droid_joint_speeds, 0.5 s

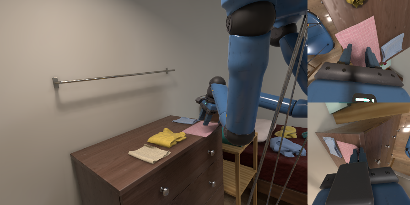R joints 7 -34 136 5 -63 82, 370 -235 208, 64 0 -77, -77 0 -64, 8. L joints -52 8 116 -19 -109 -77, 399 -75 259, 39 0 -92, 80 -49 34, 42. Torso joints 764. Base. Camera -78 763 558, 70 -69 -18, -71 -70 -10

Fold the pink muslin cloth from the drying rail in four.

[0.00, 0.00, 0.00, 0.00, 0.00, 0.00, 0.95, 0.08, 0.28, -0.33, 0.16, -0.06, -0.58, 0.56, 0.000, 0.000, 0.000, 0.000]
